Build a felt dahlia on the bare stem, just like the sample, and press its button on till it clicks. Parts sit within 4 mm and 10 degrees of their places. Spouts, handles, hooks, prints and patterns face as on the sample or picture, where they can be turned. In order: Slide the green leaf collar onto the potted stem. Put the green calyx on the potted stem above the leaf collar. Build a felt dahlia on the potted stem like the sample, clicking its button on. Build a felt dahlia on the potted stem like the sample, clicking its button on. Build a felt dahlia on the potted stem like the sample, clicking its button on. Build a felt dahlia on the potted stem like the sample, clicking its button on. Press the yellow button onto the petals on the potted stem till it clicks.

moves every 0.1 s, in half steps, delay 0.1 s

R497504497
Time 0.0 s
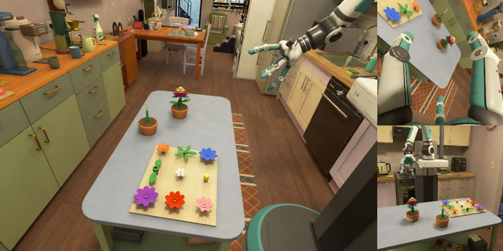C535 R576566447423563512515500599158t500410647i585472647m553573647r447573647l415472647e647442390

B505500501
B516500501
B530500501
B540501501
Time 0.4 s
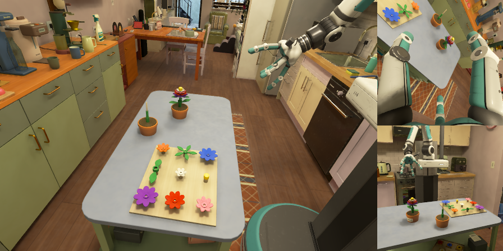C535 R574565447422562512515500599158t500410647i585472647m553573647r447573647l415472647e646442391

B543500500
B540499499
B531499499
R506498499 B518500499
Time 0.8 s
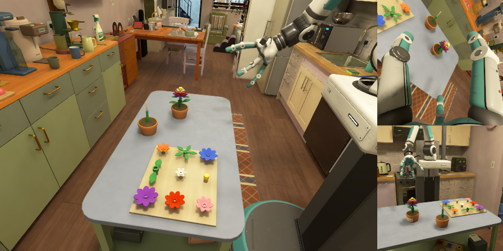C535 R553566452423563511515500599158t500410647i585472647m553573647r447573647l415472647e627443396

hold
hold
hold
hold
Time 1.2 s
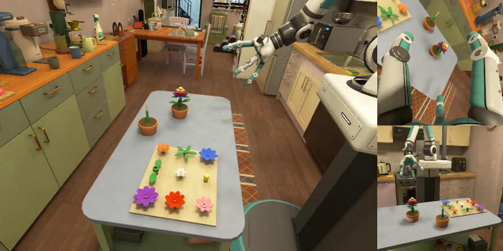C535 R553565452423562512515500599158t500410647i585472647m553573647r447573647l415472647e623442397

hold
hold
hold
hold
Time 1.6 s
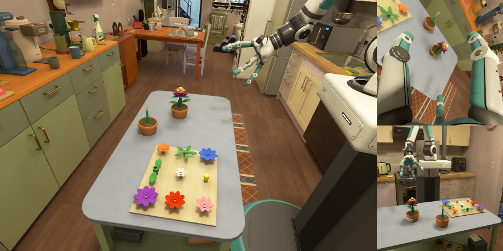C535 R552566452423563511515500599158t500410647i585472647m553573647r447573647l415472647e623443397

R497504500i501500500l499500500
Ri506498497l494498497
Ri515495492l485495492
Ri517494490l483494490
Ri520494487l480494487
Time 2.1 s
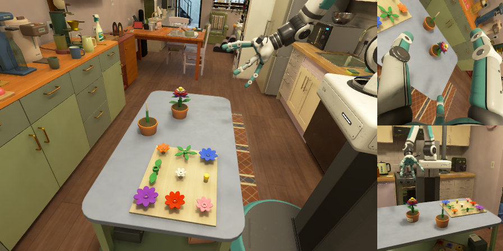C535 R551566452423562511515500599158t500410647i594469642m553573647r447573647l406469642e623443397

Ri514495489l486495489
Ri510497492l490497492
hold
Ri504499496l496499496
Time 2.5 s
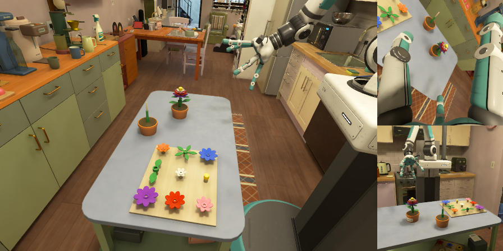C535 R552566452423562511515500599158t500410647i611464631m553573647r447573647l389464631e623443397

Rt500502500i502500498m499498500r501498500l498500498
R496504499t500506500i501500499m497495500r503495500l499500499
R491504495501498498500t500509500m495493500r505493500
R488502490503496497500t500510500m494492500r506492500
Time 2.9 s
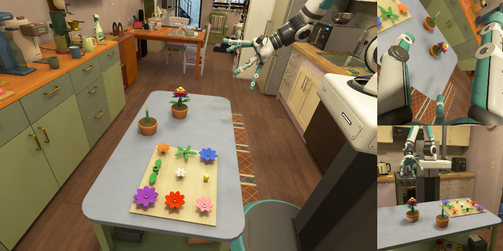C535 R551566452423563511515500599156t500414647i611464631m551569647r449569647l389464631e623443397

R485502487504494495500t500510500m494492500r506492500
R481504482504492493500t500507500m494491500r507491500
R479504478505490491500t500506500m494491500r506491500
R475502474506488492500t500505500m493491500r506491500
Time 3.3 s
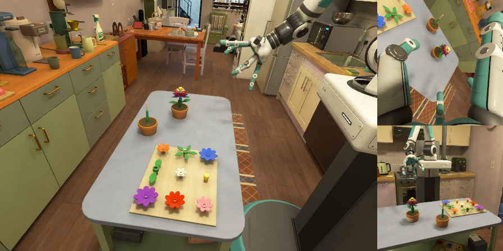C535 R548566448426566509508496600128t500427647i611464631m542557647r458557647l389464631e623442394

R472502472508486491500t500506500m493491500r506491500
R467502468507484488500t500507500m493491500r507491500
R465502464509482486500t500508500m493491500r507491500
R465504461510478488500t500508500m493491500r507491500
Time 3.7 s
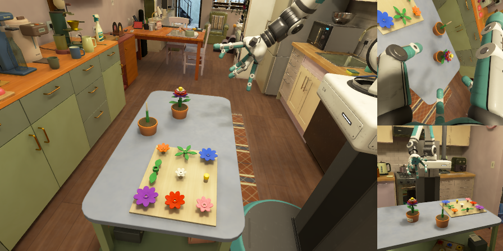C535 R541566440431572505496490599105t500435647i611464631m534547647r466547647l389464631e622442391

R462502458510478488500t500508500m493491500r507491500
R457502457510478488500t500508500m493491499r507491499
R457502454509476486500t500508500m493490495r507490495
R456502453509476486500t500509500m493490491r507490491
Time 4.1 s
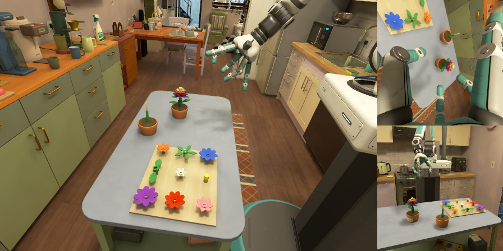C535 R534566432437577500480484597084t500443647i611464631m527538646r473538646l389464631e621442389

R454502452510476488500t500510500m494491489r507491489
R454502449510476488500t500511497m494492490r506492490
R452502448509476486500t500511493m494492494r506492494
R451502447509476486500t500511490m494491497r506492497
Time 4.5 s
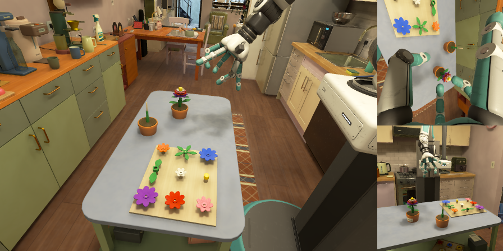C535 R525566420445584495461480590056t500456646i611464631m519526634r481526634l389464631e617442388

R451502447510476488500t500511489m496495499r504495499
R451504447510474488500t500511492m497495500r503495500
R451506447509474489500t500510496m498497500r502497500
R451512447510476488500t500508499
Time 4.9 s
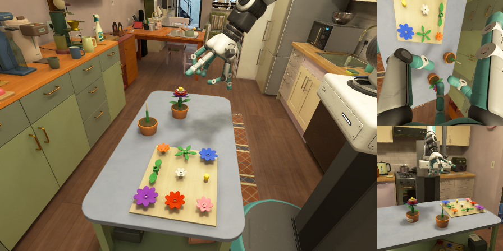C535 R514566408455589493443478579036t500470634i611464631m514519633r486519633l389464631e611443388

R451522447509476486500t500506500
R451532447509474486500t500499500
R452540448510474488500t500503499
R454546449510474488500
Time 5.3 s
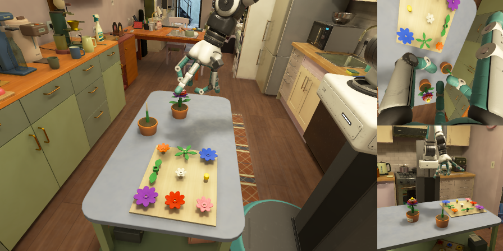C535 R504571396466594492427479565030t500475633i611464631m513517633r487518633l389464631e599447387

R455552450509474486500i502499498l498499498
R456558453509474486500t500501500
R457562454509474486500
R459564456509474486500
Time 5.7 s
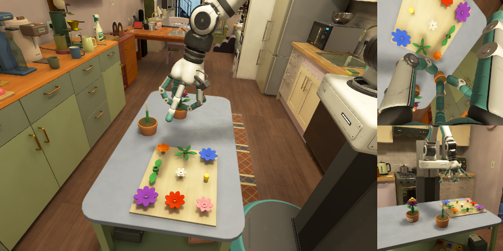C535 R494585384479598494412484545028t500479633i613463629m513517633r487518633l387463629e580458383

R459566459507474488500
R462566461507476488500
R467564465506478487500
R469562469505480488500
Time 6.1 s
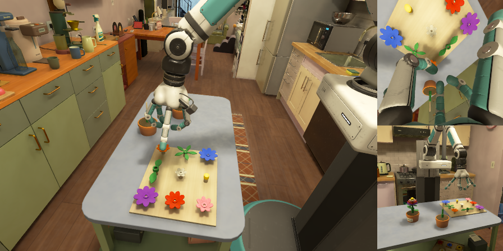C535 R487597376489599497405491530028t500478633i613463629m513517633r487518633l387463629e569467380

R472560472505482491500
R475556474504486493500
R477548478502488494500
R481542485502490494500
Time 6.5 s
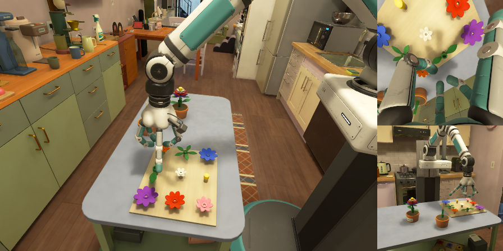C535 R481609369497600499402497517028t500478633i613463629m513517633r487518633l387463629e558480375

R486534489501492496500
R489524491
R492516494501498498500
hold
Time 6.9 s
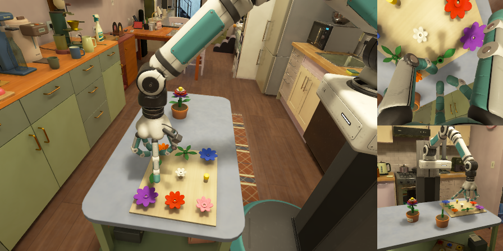C535 R479615367500600500401500512028t500478633i613463629m513517633r487518633l387463629e554488373

hold
hold
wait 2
R496506505
hold
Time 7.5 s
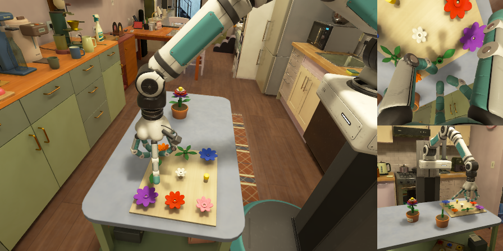C535 R479615367500600501401500512028t500478633i613463629m513517633r487518633l387463629e554489373

hold
hold
R496508502497500500500
R496516502497502500500
R497524503497506500500
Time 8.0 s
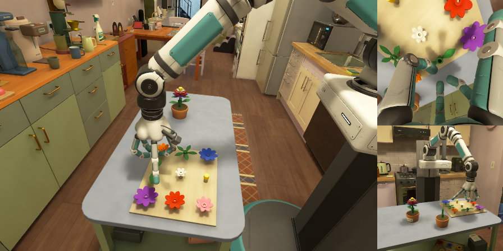C535 R479616367500600500401500512028t500478633i613463629m513517633r487518633l387463629e553489373

R499530502496508502500
R499538502494508501500
R499544502494510501500
R499544502494510501500
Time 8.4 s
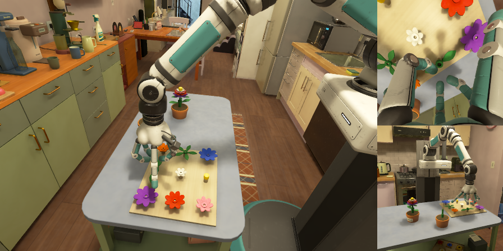C535 R479622367499600497402500517028t500478633i613463629m513517633r487518633l387463629e552492374

R499542502494510501500
R499538502496510502500
R500536503496510502500
R500526503496506502500
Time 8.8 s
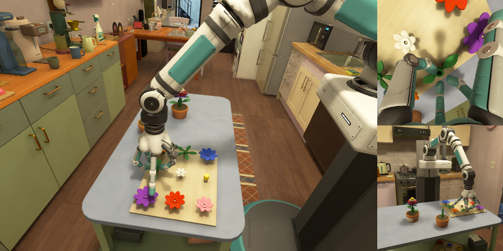C535 R479631366498600494403500525027t500478633i613463629m513517633r487518633l387463629e549498375

R499518502497504500500
hold
hold
R496504502
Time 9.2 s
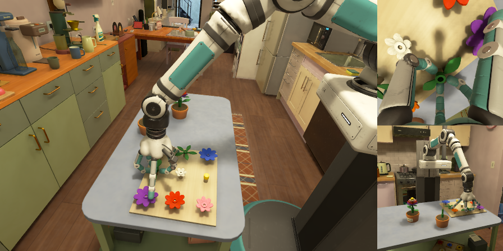C535 R479634366498600492404500529027t500478633i613463629m513517633r487518633l387463629e549500375

hold
Rt500502500m499499500r501498500
Rt500505500m497496500r503496500
Rr503496500
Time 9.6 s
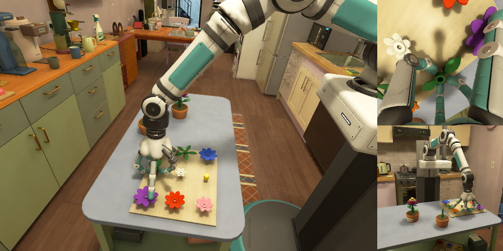C535 R479634366498600492404500528027t500479633i613463629m513517633r487517633l387463629e549500375

Rt500501500m499499500r501499500
Rt500500499i499500501m499499499r501499499l501500501
Rt500501499
Rt500501500i498501501l502501501
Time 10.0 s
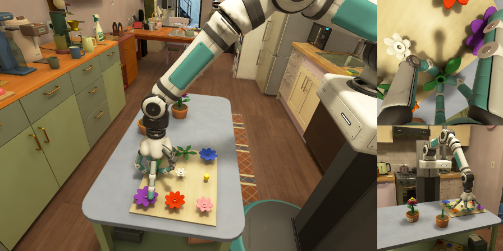C535 R479634366497600492404500528020t500482632i613463629m510514633r490514632l387463629e549500375

Ri500500499m499499500r501499500l500500499
Ri501500499l499500499
Ri501500500l499500500
Ri499500501l501500501
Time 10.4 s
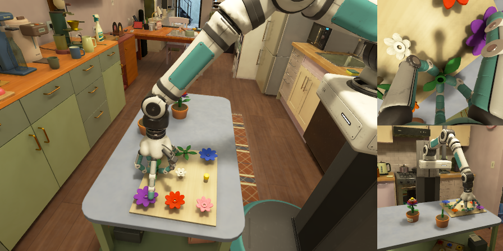C535 R479634366498600492404500528018t500483632i612464630m510514632r490514632l388464630e549500375

Ri497501503l503501503
Ri498500501l502500501
hold
hold
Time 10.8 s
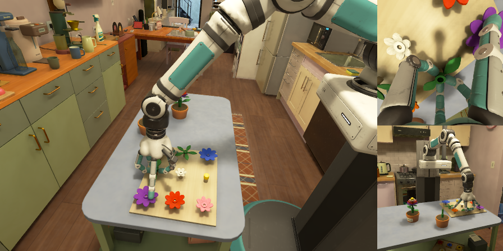C535 R479634366497600492404500528018t500483633i608465634m510513633r490514633l392465634e549500375

Ri503499497l497499497
hold
hold
R498498506500502500500
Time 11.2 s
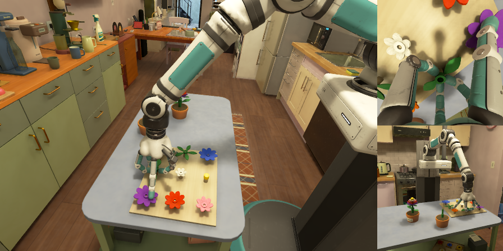C535 R479634366497600492404500528018t500483633i607465635m510513633r490514633l393465635e549500375

R494490513500506500500
R490478525498512499500
R488464537500518497500
R485452550503524497500
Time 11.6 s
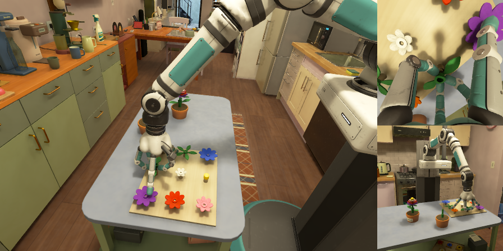C535 R478630370497600492406500535018t500483633i607465635m510513633r490514633l393465635e550497378

R480442559503530497500
R478438568501534496500
R476434576501536496500
R474432579503538497500
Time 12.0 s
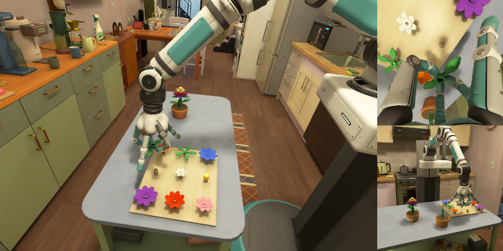C535 R475617383498600494417502555018t500483633i607465635m510513632r490514633l393465635e552491385

R473434584503538497500
R471440585503536497500
R473448586503536497500
R474460585503538497500
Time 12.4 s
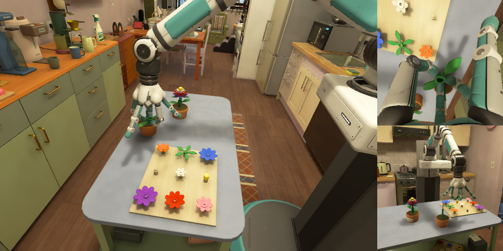C535 R470602401499600496436502577018t500483633i607465635m510513632r490514633l393465635e554489392

R474474582504538498500
R475486575504536498500
R476496571504534498500
R478504562503532500500
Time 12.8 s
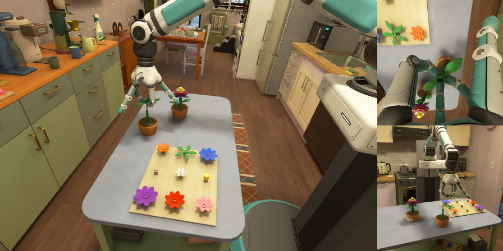C535 R466596416499600498457502590018t500483633i607465635m510513632r490514633l393465635e553493398

R481506552503526500500
R485504540501518498500
R488502527500512500500
R491504514
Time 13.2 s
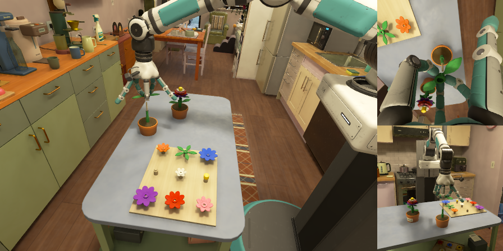C535 R463596428500600500477500597018t500483633i607465635m510513632r490514633l393465635e552501403

R495504506502502501500
hold
hold
hold
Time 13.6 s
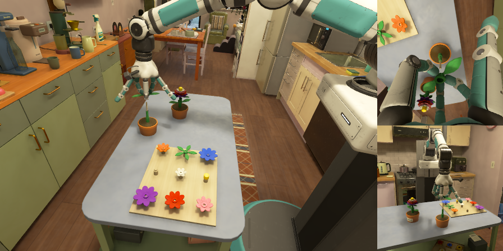C535 R462596429499600500479500598018t500483633i607465635m510513632r490514633l393465635e552500403

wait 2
R493504502
hold
R495504503498500499500
hold
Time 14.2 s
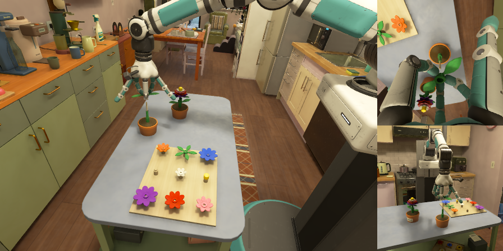C535 R462596429499600500479500598018t500483633i607465635m510513632r490514633l393465635e552501403

hold
R496506502
R496512502
R495520503
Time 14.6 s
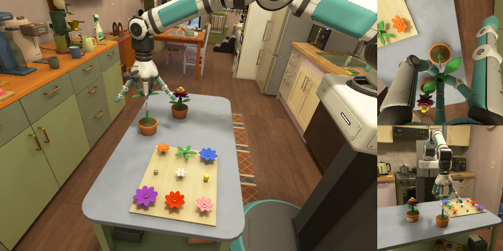C535 R462597429500600500479500598018t500483633i607465635m510513632r490514633l393465635e552501403

R495526503
R495528503
R495526503
R496522505
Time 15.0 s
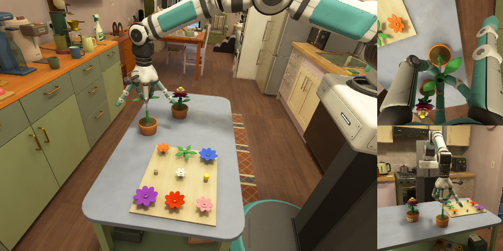C535 R462601429500600500479500598018t500483633i607465635m510513632r490514633l393465635e551504403

R496516505
R496512502
R496510502
R496510502
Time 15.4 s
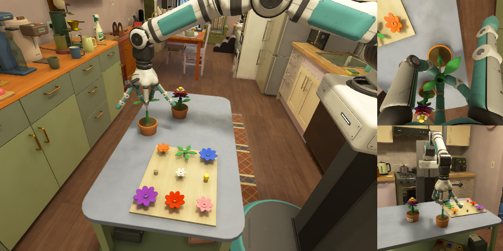C535 R462604430500600500479500598018t500483633i607465635m510513632r490514632l393465635e550505404

R495510503
R496514502
R496520502
R496522502t500501500
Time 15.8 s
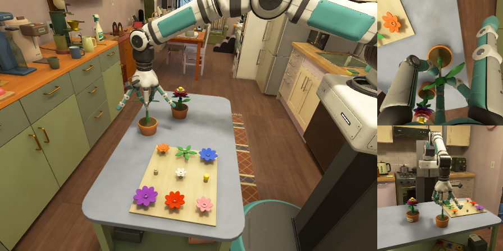C535 R462606430500600500479500598018t500483633i607465635m509513632r490514632l393465635e550506404

R496524502
R496526502
R495526503i506498494l494498494
R495522503m500499500r500499500
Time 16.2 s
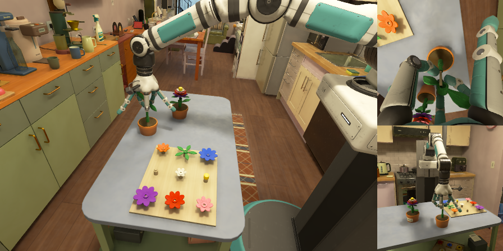C535 R462610430500600500479500598017t500484632i607465635m509513632r490513632l393465635e550509404

R495520503
R496518502i505499495l495499495
R496514502
R496512502
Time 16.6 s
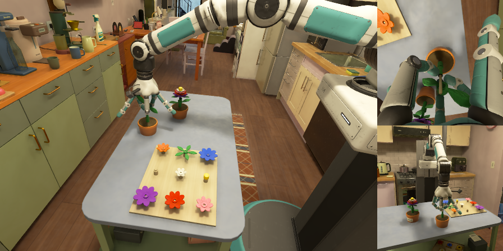C535 R462614430500600500479500598016t500484632i608465633m509513632r490513632l392465633e549511404

R496510502
R496510505
R496510505
R493510505
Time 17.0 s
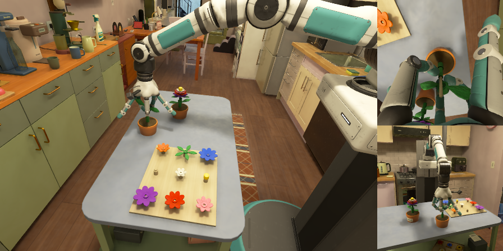C535 R462615430500600500479500598016t500484632i608465633m509513632r490513632l392465633e549512404

R493508502
R494508501
R494508501
R496510502
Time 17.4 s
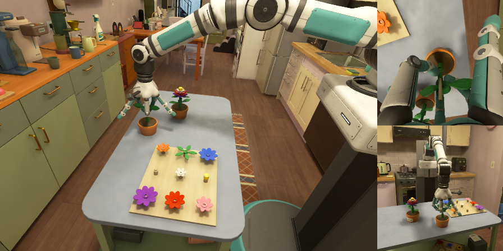C535 R462616430500600500479500598016t500484632i608465633m509513632r490513632l392465633e549513404

R496510502
R496510502
R495510503
R495512503
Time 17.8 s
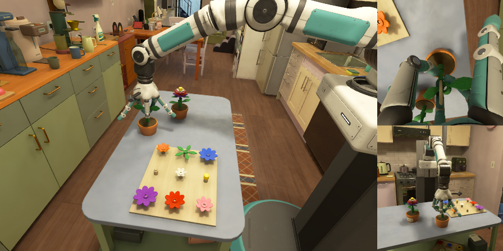C535 R462617430500600500479500598016t500484632i608465633m509513632r490513632l392465633e549514404

R495514503
R495516503
R496514502
R496512502
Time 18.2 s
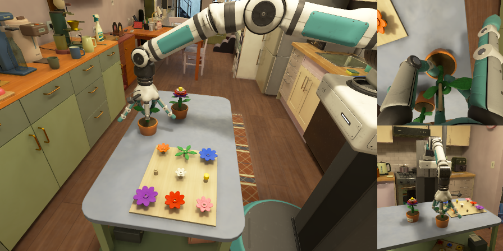C535 R462620430500600500479500598016t500484632i608465633m509513632r490513632l392465633e548516404

R496510502
hold
hold
Rm500501500r500501500
Rt500496500m502504500r498504500
